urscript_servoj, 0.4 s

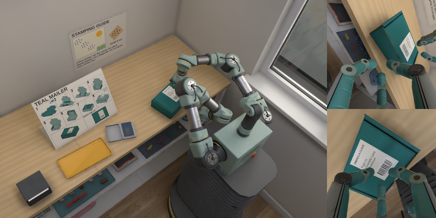R joints 112 10 -93 79 -108 115 16, 517 -4 978, 3 1 -100, -97 -25 -3, 33, tips 0 -25 147, 21 12 147, -21 13 147. L joints 124 -8 -99 144 -143 129 115, 345 18 941, 75 15 -64, 63 13 77, 23, tips 0 20 146, 17 -10 147, -17 -10 147. Torso joints 225. Base. Camera -280 935 2360, 42 -44 -79, -62 -78 11
servoj([1.9521, 0.1797, -1.6318, 1.3783, -1.8924, 2.0005, 0.2879]) # right
rq_move(195) # right
set_thumb([0.000, -0.025, 0.147]) # right
set_index([0.021, 0.012, 0.147]) # right
set_middle([-0.021, 0.013, 0.147]) # right
servoj([2.1672, -0.1402, -1.7240, 2.5189, -2.4908, 2.2496, 2.0073]) # left
rq_move(213) # left
set_thumb([0.000, 0.020, 0.146]) # left
set_index([0.017, -0.010, 0.147]) # left
set_middle([-0.017, -0.010, 0.147]) # left
set_torso([0.225])
set_base([0.000, 0.000, 0.0000])

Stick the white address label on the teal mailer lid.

servoj([2.0593, 0.2407, -1.6684, 1.2623, -1.8754, 2.1195, 0.0533]) # right
rq_move(130) # right
set_thumb([0.000, -0.043, 0.147]) # right
set_index([0.037, 0.021, 0.147]) # right
set_middle([-0.037, 0.022, 0.147]) # right
servoj([2.1687, -0.1397, -1.7220, 2.5184, -2.4891, 2.2496, 2.0057]) # left
rq_move(148) # left
set_thumb([0.000, 0.038, 0.146]) # left
set_index([0.033, -0.019, 0.147]) # left
set_middle([-0.033, -0.019, 0.147]) # left
set_base([0.000, 0.000, 0.0005])
